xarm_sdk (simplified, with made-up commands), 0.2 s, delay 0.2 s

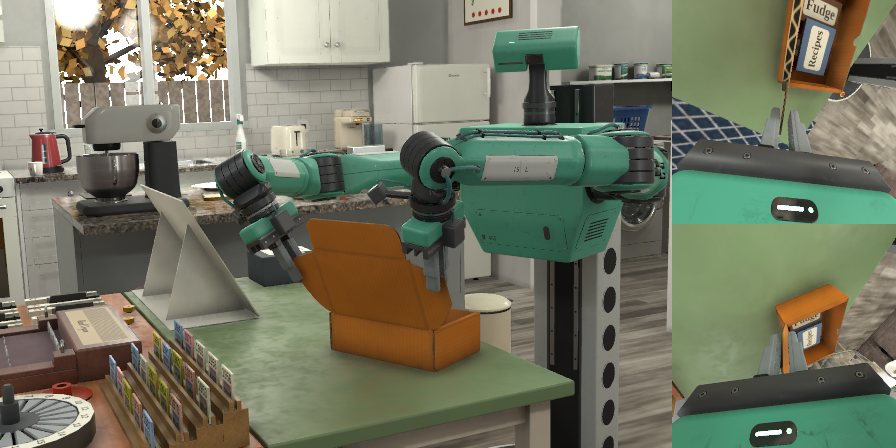R 748 -77 146, -31 37 -88, -95 -6 31, 12. L 733 229 168, -30 -19 -94, -95 -7 31, 12. Base. Camera 1753 1032 457, -70 -70 -15, -70 71 -4
right.set_servo_cartesian([747.8, -77.2, 145.7, 160.3, 21.5, -93.9])
right.set_gripper_position(91)
left.set_servo_cartesian([733.0, 228.7, 168.4, 161.5, -9.1, -82.9])
left.set_gripper_position(95)
base.move(0.0, 0.0, 0.0)

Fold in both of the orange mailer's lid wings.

right.set_servo_cartesian([747.9, -77.7, 145.7, 160.3, 21.5, -93.9])
right.set_gripper_position(36)
left.set_servo_cartesian([732.8, 227.6, 169.3, 161.4, -9.2, -82.8])
left.set_gripper_position(44)
base.move(0.1, 0.0, 0.0)
